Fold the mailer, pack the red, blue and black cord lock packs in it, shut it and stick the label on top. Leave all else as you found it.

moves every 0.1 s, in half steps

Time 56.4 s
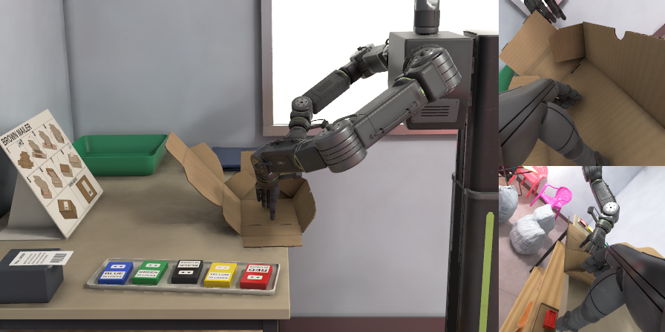C515 R536636782493595471478470407074t513496605i517583605m503583605r490583602l476585587e597568851 L514654719498600503498503400081t513509603i518411604m503410605r489410602l476412586e549590635

R497462424510500498500t500495499i500504499m500504500l500502499
R497466428508500498500t500498500i500501500m500501500l500501500e462494492
R497452454510496496500t500497499i500503499m500503500r500506500l500502499e472484496
R494434486512490496500r500507500
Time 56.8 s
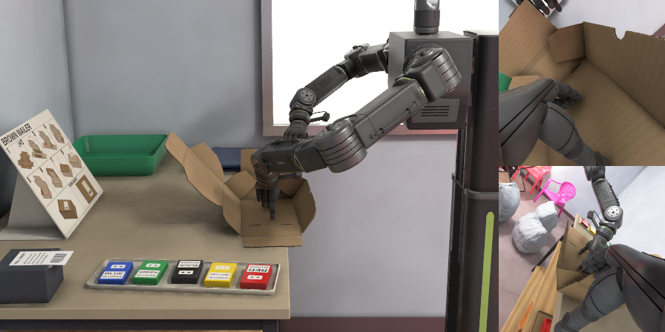C515 R536629771495597477478476405080t513492604i517587605m503587605r489584603l476586587e592567850 L514654719498600503498503400081t513509603i518411604m503410605r489410602l476412586e549590635

R486422508514486498500r500507500
R474422512512484498500r500506499
R454428503512482498500t500499500
R438442491512480496500r500501499 L504522496
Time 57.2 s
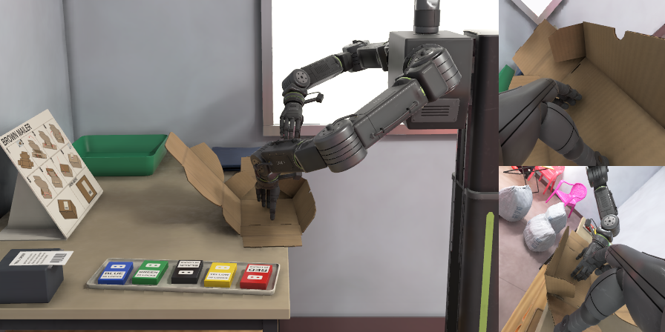C515 R532616772497599484486484402080t513490603i517589604m503589605r489592602l476588586e589563849 L514654719498600503498503400081t513509603i518411604m503410605r489410602l476412586e549590636

R435478459510484498500r500499500 L504488494496496496500
R439514429508488498500 L504450488498490496500m501502501
R445538405508490500500r500499500 L506420472496488498500t502500500m501503501
R455546397506492500500e399524431 L509406450496490500500t498503500m501500499
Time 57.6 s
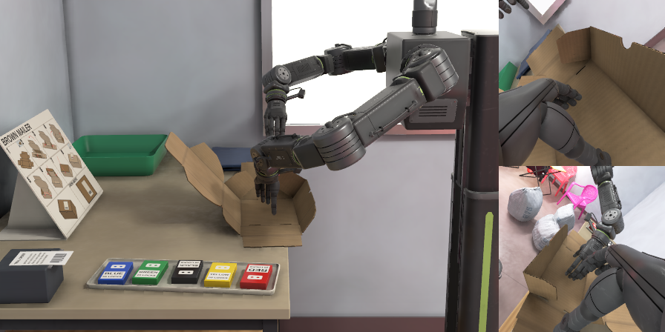C515 R521616763501599489495489401080t513489603i517589604m503589605r489591602l476588586e573566841 L514648718500600502502502400081t516506603i518411604m503411606r489410602l476412586e550587632

R467554396506494502500e409522429 L515418424494494500500t497504500m500499499
R475564398506498502500 L517436406492496500500
R481574402508500502500 L521458392490496500500
R485580406508500502500 L525476386490496502500
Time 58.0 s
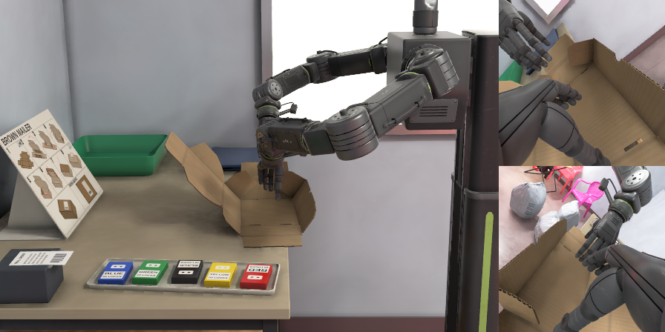C515 R515626746501600493498493400080t513489603i517589604m503589605r489590602l476588586e558570829 L516636703499600498506498400081t513510603i518411604m503411605r489410602l476412586e556579620

R491590416508500502500 L531490384492494504500e569464427
R495598428506500502500 L536498382492494504500e577464429
R497610448504498502500 L538504382492494504500e581464435
R494612470 L541508385492496506500
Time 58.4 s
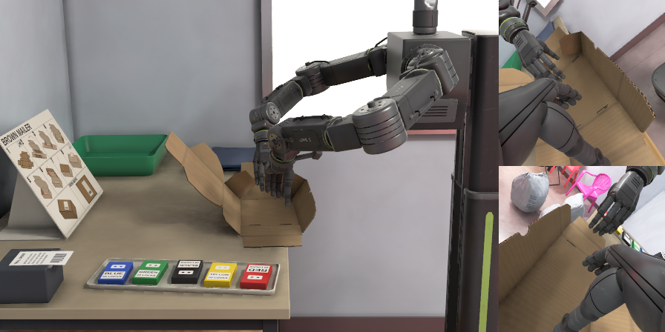C515 R513641733501600498498498400080t513489603i517589604m503589605r489590602l476588586e550578817 L521635683497600493510494401081t513510603i518411604m503410605r489410602l476412586e569573607

R496594486502498502500 L549512395492494506500
R500566496 L563514411492494508500
R504544500 L585522433490492510500
R504532502 L603528453490490512500
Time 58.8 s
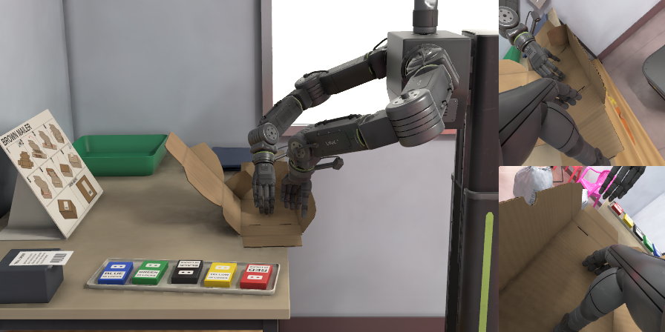C515 R512654731501600498499498400080t513489603i517589604m504589604r489590602l476588586e550585811 L531638666492599488514489402081t513510603i518411604m503410605r489410602l476412586e585567599

R504524504m500501501 L612534469492490514500
L612536483494490514500
Rm500501502 L608540505494490512500
L600540529496490512500
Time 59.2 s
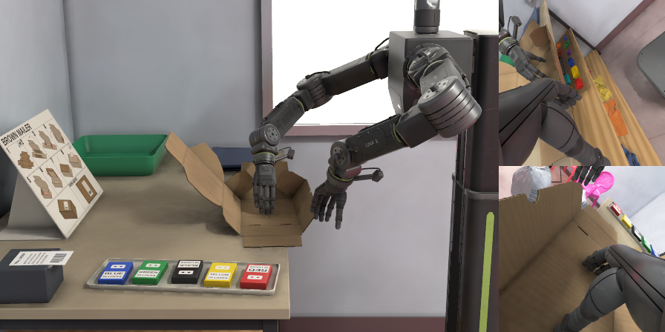C515 R512655731499600497499497400080t512488603i517589604m503589604r489590602l476588586e550586811 L550644662484597483521486403081t513510603i518411604m503410605r489410602l476412586e598562595

Rt501502500 L570528531
Rt501502501m500501503 L534512522
Rm500502503
hold
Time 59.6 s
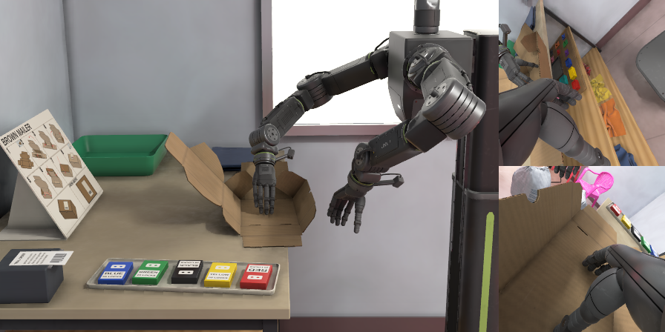C515 R512654731499600497499497400080t513489603i517589604m504589605r489590602l476588586e551586811 L559647666481596481524486404081t513510603i518411604m503410605r489410602l476412586e599563595

R504524502 L498500500500500500500
Rt500502501
Rm499502501
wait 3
L496502500
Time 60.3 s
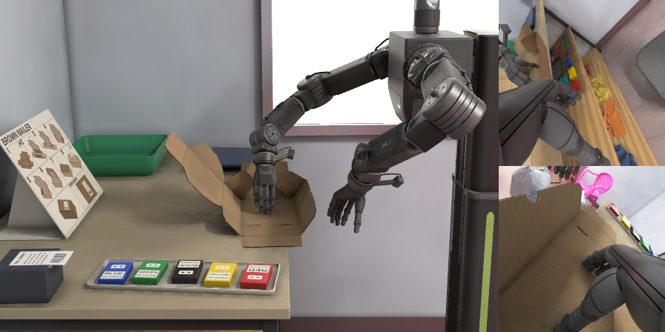C515 R512654731499600496499496400080t512489603i517589604m503589605r489590602l476588586e551586812 L559647666481596481524486404081t513510603i518411604m503410605r489410602l476412586e599563595

L494502500
Rt501503501m499503501
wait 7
Rt502503501m499503501
hold
hold
hold
Rm499504501
Rt502504501
hold
Rm499504500
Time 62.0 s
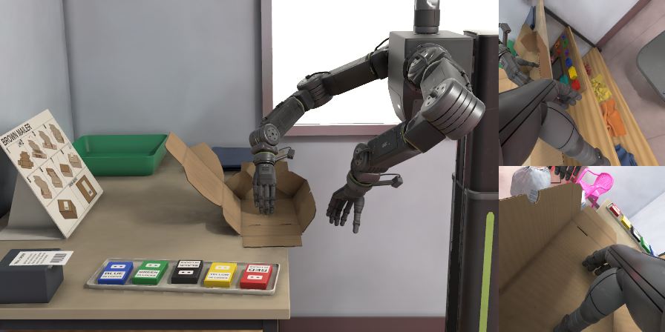C515 R512654731499600496499496400080t513489603i517589604m504590605r489590602l476588586e551586812 L559647666481596481524486404081t513510603i518411604m503410605r489410602l476412586e599564595

Rt501505502i500498501m499500500
Rt500509503i500496502m500498501
Rt500507502i500497501m500498501
Rt500505501i500499500m500499501
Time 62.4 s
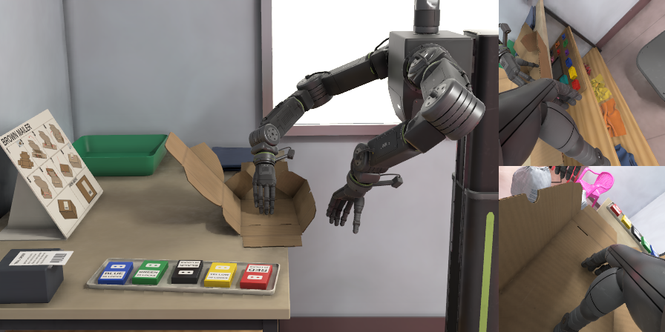C515 R512654731499600497499497400080t512489603i517586605m504589604r489590602l476588586e550586811 L559647666481596482524486404081t513510603i518411604m503410605r489410602l476412586e599564595

Rt500504501
Rt500504501i500503499m500500501
Rt500503501
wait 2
R502522504504498498500 L504512518500498502500
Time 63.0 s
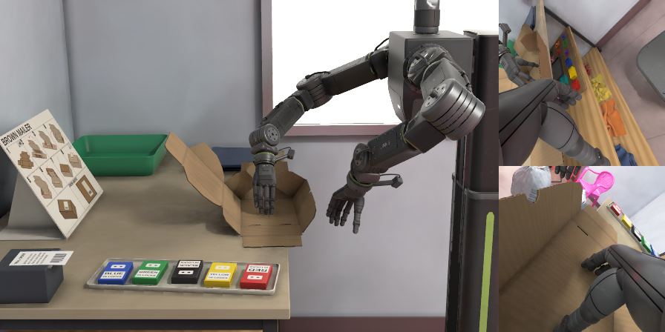C515 R512655731499600497499497400080t512488603i517586605m504589604r489590602l476588586e550586811 L559647666481596482524486404081t513510603i518411604m503410605r489410602l476412586e599564595

R500522506504496498500 L504520534500498504500
Rt500502501 L477518542496504506500
L444506537494512504500
Rt499504501 L416494527490516502500
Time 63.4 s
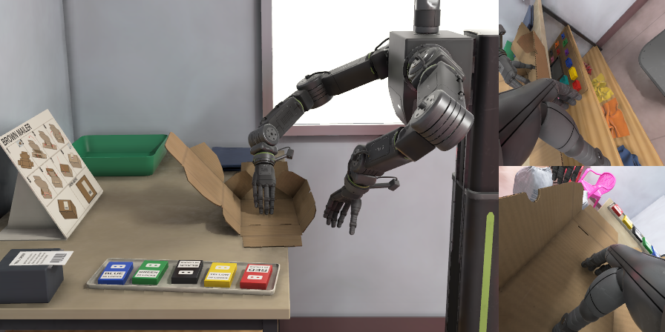C515 R512655731499600497500497400080t514489603i517587605m504590604r489590602l476588586e550586811 L555650672478596480523485404081t513510603i518411604m503410605r489410602l476412586e593570597

Rt499507502i500499500m500498502 L404486517488516498500e428516523
Rt499506502 L402480515490516494500
Rt499504501i500501500m499499502 L402474517492514490500
Rt499503501 L406470527496514486500
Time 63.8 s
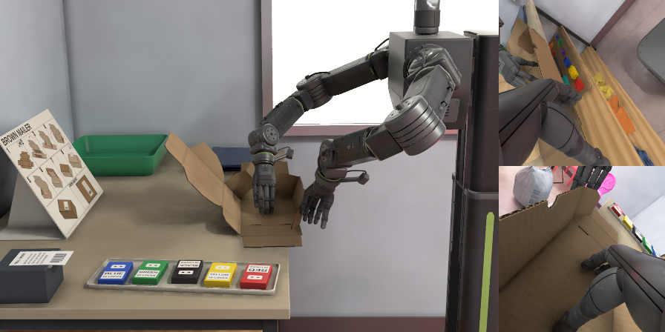C515 R512654731499600497500497400080t514490603i517585605m504590604r489590602l476588586e550586811 L539647674479595477513479403081t513510603i518411604m503410605r489410602l477412586e580572601

L413468539498512484500
Rt499502501i500502500 L431472557500508482500
L451480571500504480500
L469496584500502480500
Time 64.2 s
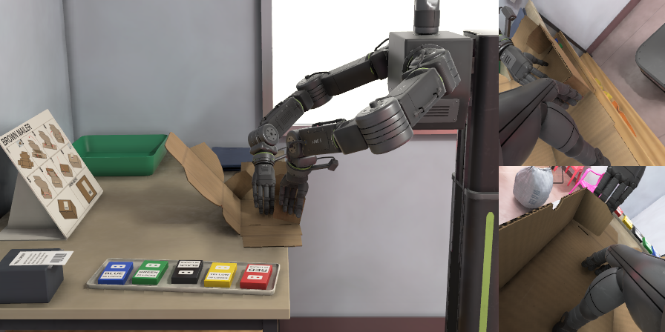C515 R512655731499600497501497400080t514489603i517587605m504590604r489590602l476588586e550586811 L527643683488597477505478403081t513510603i518411604m504411606r489410602l476412586e566574609

Rt499502501 L485512586500500480500
R502522504 L505532578500500482500m500499499
Rt499501500 L523542564502500486500i500498500
L523534540
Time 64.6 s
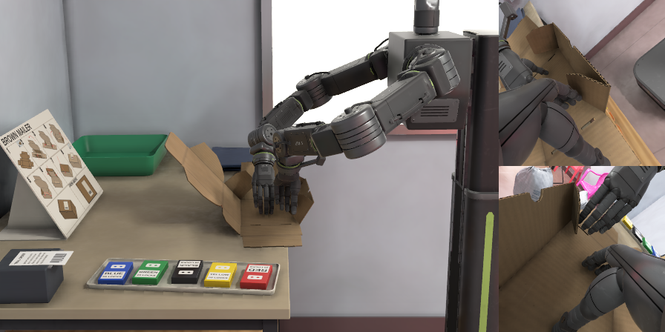C515 R512654731500600497501497400080t514489603i517588604m504590604r489590602l476588586e550586811 L527646696499597477502477403081t513510603i517412604m503410605r489410602l476412586e556579619

Rt498503501 L512516516i500498499
Rt498509503i500497502m499497502 L480482484
Rt499516504i500493502m499495502 L457454457500498500500i501498499
Rt499519504i500492502m499494502 L449432435e514452466
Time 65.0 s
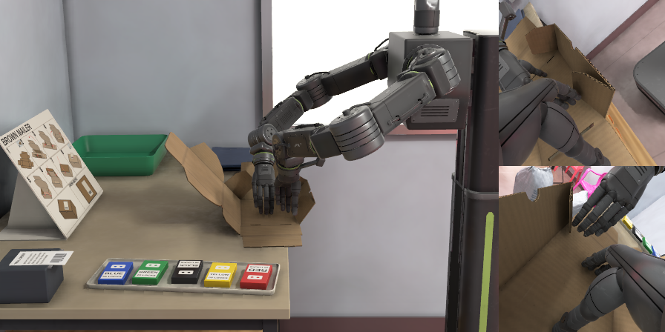C515 R512654731499600498501498400080t514490604i517586605m504590604r489590602l476588586e550586811 L526645696500598478503478403081t513510603i517410604m503410605r489410602l476412586e556579619

Rt499513503i500496501m499495502 L455426425500494500500i501500500e523448460
Rt499509502i500501500m499496502 L457440419500492500500i500501501
Rt498506502i500502500m499497502 L453464415500488498500
Rt498504501i500502499 L441496411498486498500
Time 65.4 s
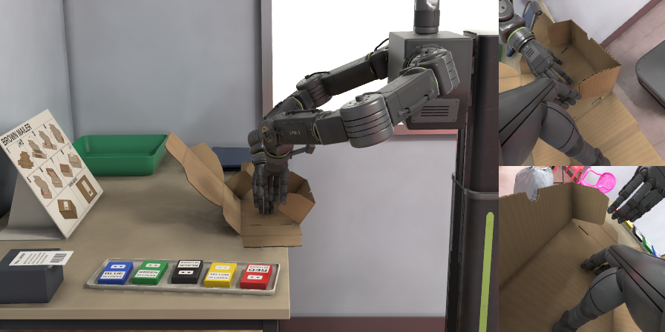C515 R512654731500600498501498400080t514491604i517585606m504590604r489590602l476588586e550586811 L518635682501598478507478403081t513510603i518410604m503410605r489410602l476412586e561572612

Rt499503501i500502500m499498502 L435520411498484500500
Rt499502500i500503499 L431534411498482500500
L427540415500480500500
Rt498502500m499499501 L415542439500478496500
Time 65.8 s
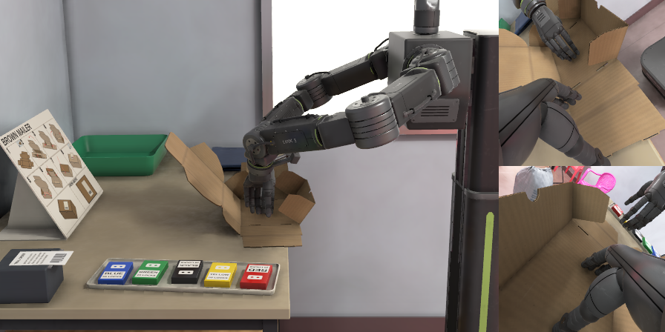C515 R512654731499600497501497400080t514490603i517586605m504590604r489590602l476588586e550586811 L506639667504598478516478404081t513510603i518411604m503410605r489410602l476412586e563572611

Ri500502499 L404544465502474490500
Rt499502501 L394544489502470486500
L394542501506468486500e429528587
L422536523516474492500
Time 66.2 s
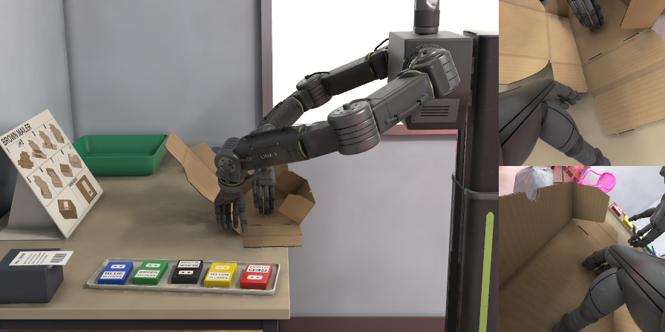C515 R512655731499600498501498400080t514489603i517588604m505590604r489590602l476588586e550586811 L490647662515597482530478407081t513510603i518411604m503410605r489410602l476412586e553578622

L455528541528484500500
L487522552534494506500
Rt498506502i500498501m499498502 L507518550532502510500
Rt498512503i500495502m499496502 L528512538526514514500
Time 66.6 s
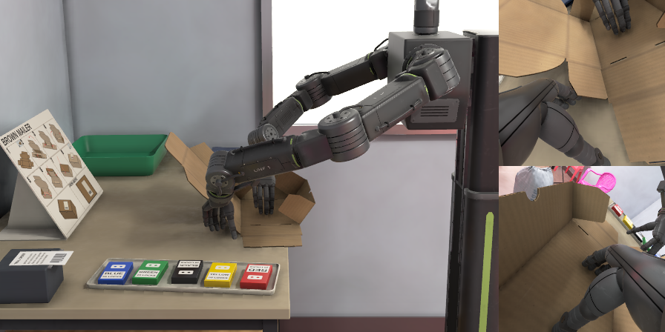C515 R512655731499600498501498400080t514489603i517588604m504590604r489590602l476588586e550586811 L485651670515599500536495407081t513510603i517411604m503410605r489410602l476412586e551583627

Rt499518504i500492503m499495503 L546506527518526518500
Rt499513503i500495501m499496502 L554502517512532522500
Rt499509502i500498500m499497502 L552502513510534526500
Rt498505502i500501500 L548500511508532528500i501499500
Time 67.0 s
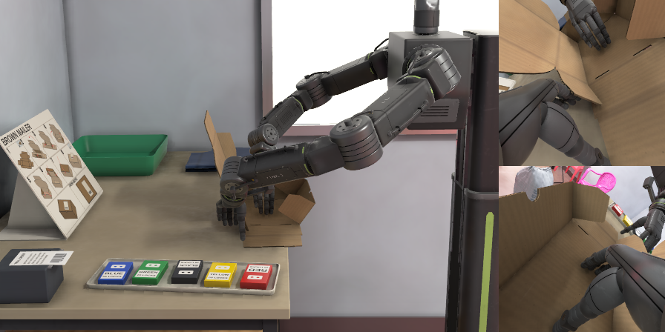C515 R512654731500600498501498400080t514491604i517585605m504590604r489590602l476588586e550586811 L492651674503600508521507402081t513510603i517411604m503410605r489410602l476412586e557586621

Rt499504501m499498502 L546498511506530528500
Rt499503501i500501500 L550490521498524524500
Rt498502501i500502500 L552482533488520516500i502499500
L541476545476512504500e490468492
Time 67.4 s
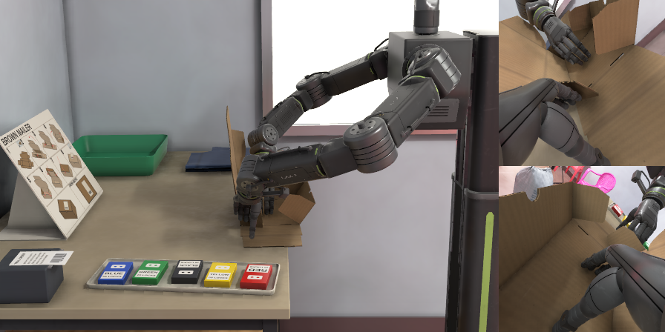C515 R512654731500600497501497400080t514490603i517586605m504590604r489590602l476588586e550586811 L500650677490599508504508400081t513510603i517412605m503410605r489410602l476412586e563585616

Rt498502500 L527474550468504492500e464464514
Ri500503499m499499501 L513476552462498490500i499500500
Rt499503501i500502499 L505480554460496491500m501498500
Rt499505502 L501488560468498502500
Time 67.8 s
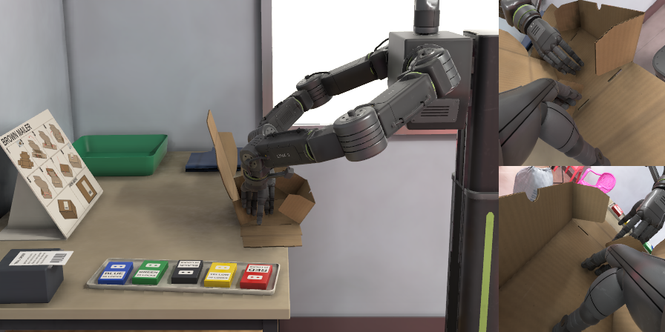C515 R512654731500600498501498400080t514489603i517586605m504590604r489590602l476588586e550586811 L504646685494599487503487401081t513510603i518411604m503411605r489410602l476413586e557579619

Rt499504501 L495500566478498510500
Rt499505502m499498502 L483520566488500514500
Rt499507502i500501500 L473534560496500514500m499501500
Rt499508502m499497502 L475532540500500510500r500499500
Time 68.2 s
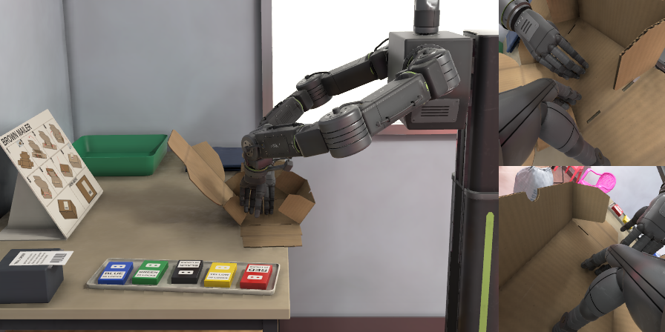C515 R512655731499600498501498400080t514490603i517585606m504590604r489590602l476588586e550586811 L502648695488597477505478403081t513510603i518411604m504410605r489411602l476412586e550581627

Rt499507502 L490514518500500504500
Rt499505502m499498502 L514484490502500488500r500499500
Rt499504501i500501500 L538458472504500474500
L550434463510498474500
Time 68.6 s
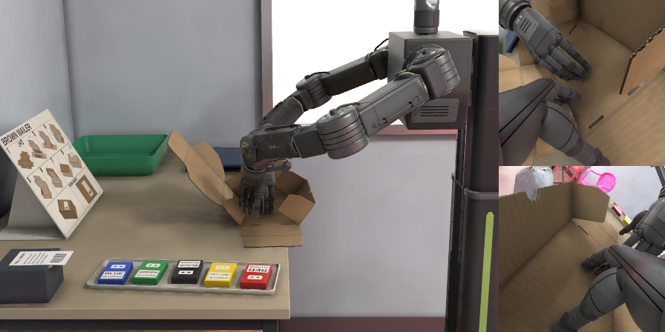C515 R512654731500600498501498400080t514490603i517586605m504591604r489590602l476588586e550586811 L503647696492597478504478402081t513510603i517411604m503411605r490410602l476412586e550581627

L555420461514498480500
L554412463516496490500e545456433
Rt499504501 L552412465518494494500e553460433
Rt499503501 L546434475516484492500e547468447
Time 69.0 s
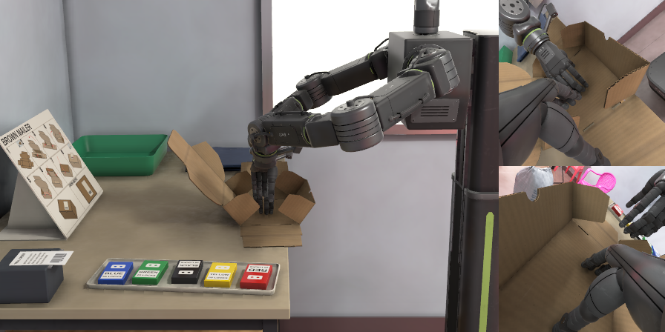C515 R512654731500600498501498400080t514490603i517586605m504590604r489590602l476588586e550586811 L512633690499599487505487401081t513510603i517411604m503411605r490410602l476412586e557574616

Rt499502501i501502500 L538462482512474488500
Rm499499501 L530482490510468486500
Rt499503501 L526490494510466484500
Ri500501500 L524490496510464484500
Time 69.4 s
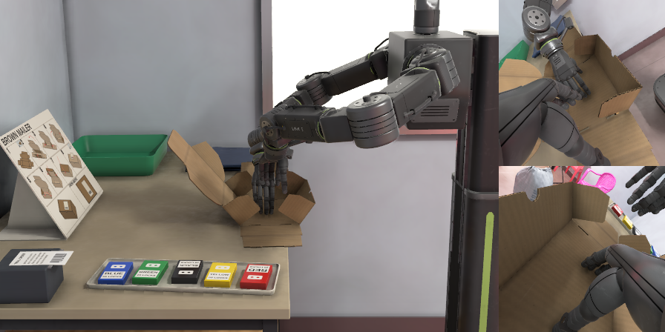C515 R512655731500600498501498400080t514489603i518587605m504590604r489590602l476588586e550586811 L519628688508600494521493402081t513510603i517411604m503411605r490410602l476412586e564572610

Rt499503501i500501500 L524490496508466486500
Rt499502501 L516492498506476490500
hold
L502500500
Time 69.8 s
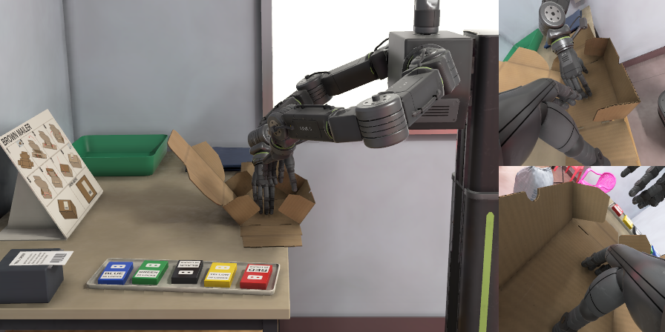C515 R512655731499600498501498400080t514489603i518587605m504590604r489590602l476588586e550586811 L522626687514599500535495407081t513510603i517411604m503411605r490410602l476412586e567571608

Rt499505501i500499500m499498502
Rt499508502i500498501m499497502
hold
Rt499507502
Rt499505502i500499500m499498502
Rt499504501i500501500
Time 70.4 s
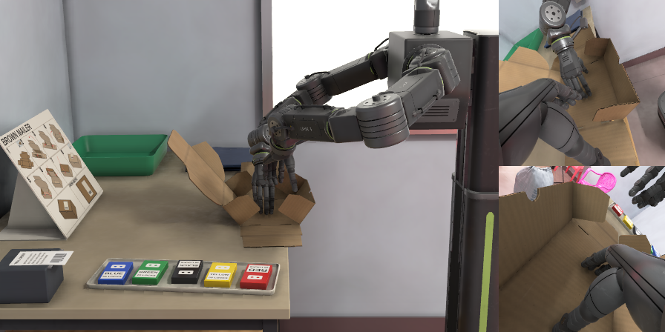C515 R512655731500600498501498400080t514489603i518586605m504590604r489590602l476588586e550586811 L522626687515599500536495407081t513510603i517411604m503411605r490410602l476412586e567571608

hold
hold
Rt499503501 Lt504498501i500498499m500499500
Lt526482502i501492497m500493499r500498499
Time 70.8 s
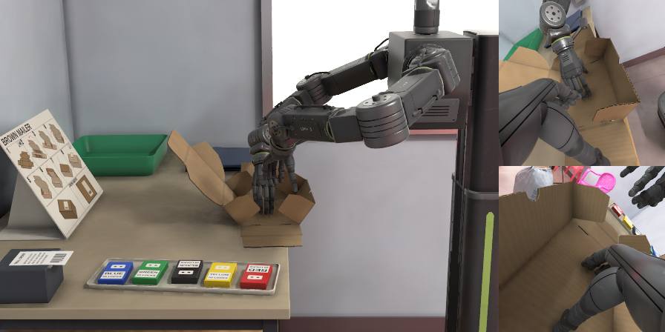C515 R512655731499600497501497400080t514490603i518587605m504590604r489590602l476588586e550586811 L522626687515599500536495407081t514510603i517411604m503410605r490410602l476412586e567571608

Lt546456492i503479488m501479495r499490496l498497498
Lt545433475i504471480m501471489r497480490l495492494
Lt517425461i504476481m501472484r497477486l492486488
Lt489441466m500485490r497484489l492487488
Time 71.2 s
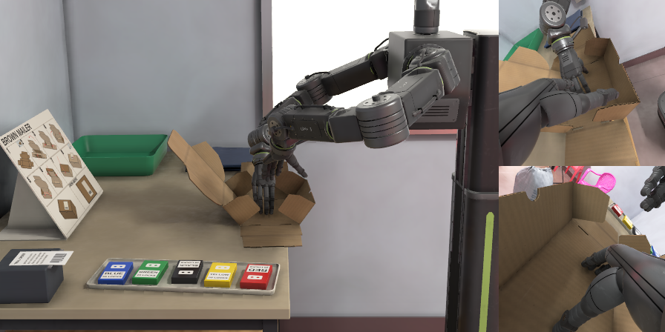C515 R512655731499600497501497400080t514490603i518587605m504590604r489590602l476588586e550586811 L522626687515599500536495407052t567447583i521384587m504381595r487391593l472406581e567571608

Li501496495m500491492r498491493
Lt488488493m500495495r499493493
Lt493496499i500499499l499499498
L496506504508498498500
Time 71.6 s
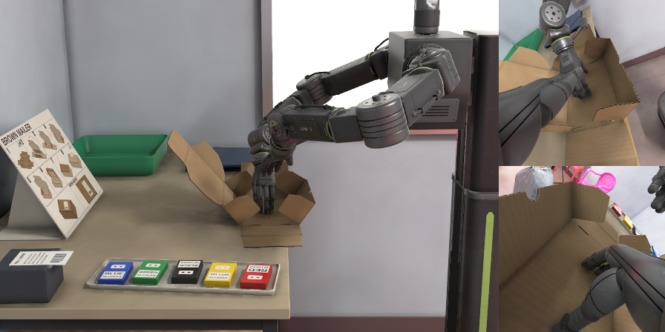C515 R512655731499600498501498400080t514489603i518587605m504590604r489590602l476588586e550586811 L522626687515599500536495407026t549414563i522380582m504372586r485380583l467397573e567571608

Rt499505502i500499500 L486516510520494494500
Rt499506502 L474524516532490492500t499499499i500499499l500500499
L468526520540488491500l500500499
Rt499504501 L466528520542486491500
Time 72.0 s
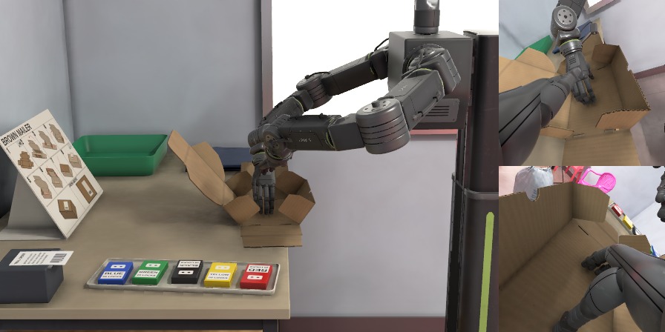C515 R512655731499600498501498400080t514490603i518587605m504590604r489590602l476588586e550586811 L519629690518597516540508409025t547413563i522379581m504371586r485379582l467400575e568575608

Rt499503501i500501500 L466528518542486491500l499497497
L466526518542486491500
Rt499502501m499499502 L464524518542486491500
L464524520542486491500
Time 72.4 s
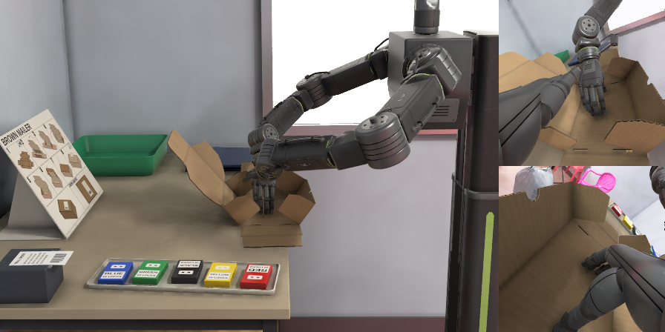C515 R512655731499600497501497400080t514489603i518588605m504590604r489590602l476588586e550586811 L513633694522588541548527416025t547413562i522378580m504371586r485379582l466398573e568583611

L464524520542486491500l500500499
Rt499505501i500499500 L464522518542486491500e502562536
Rt499506502m499498502 L464520518542486491500
L470528516540486489500l501500500
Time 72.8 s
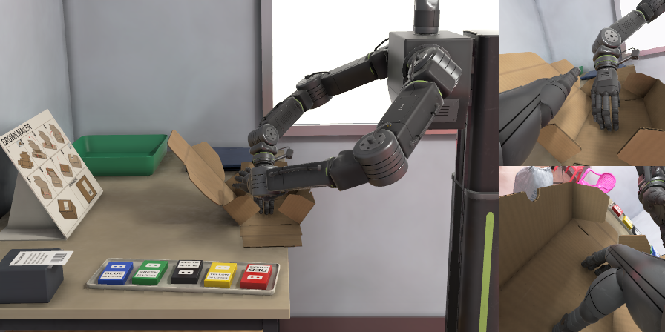C515 R512654731499600497501497400080t514489603i518587605m504590604r489590602l476588586e550586811 L507636698523574564556544429025t547413562i522378580m504371586r485379582l467399574e568594617

Rt499505502 L478540512534488486500l500498497e511572552
Rt499504501 L496546508524492490500e521566544
Rt499503501i500501500 L518540506510496500500e532548522
Rt499502501 L534530504500498512500
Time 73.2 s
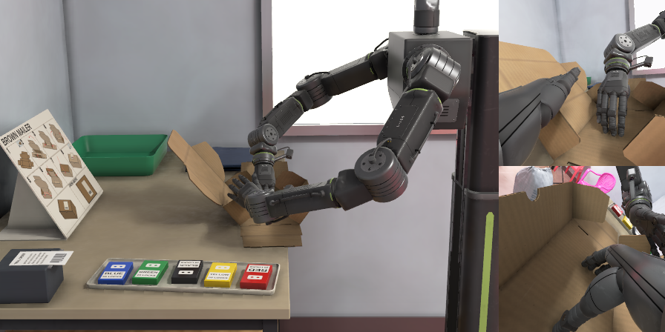C515 R512655731499600497501497400080t514490603i518588605m504590604r489590602l476588586e550586811 L505642700523561576562551440025t547413562i522378580m504371586r485379582l467399574e571605625

Rm499499502 L544522505494500518500
L548522505492500518500
Rt499502500m499499501 L550524507494500512500l497500499
Rt499505501i500499500m499498501 L548526507l497500499
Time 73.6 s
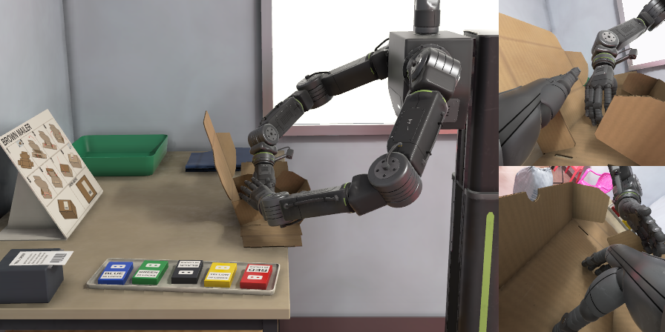C515 R512654731499600497501497400080t514489603i518588605m504590604r489590602l476588586e550586811 L513645700515566574556556439025t547413562i522378580m504371586r485379582l469397572e578607622

Rt499506502i500498501 L542530505l496500499
R508502508 L532528504l496500499
R522466514500504498500t499503501i500501500m500499502r500501500l500501499e504470530 L518522502l495501499
R540432523500506498500t500498499i500503499m500500501r500502499l500502499 Ll496503502
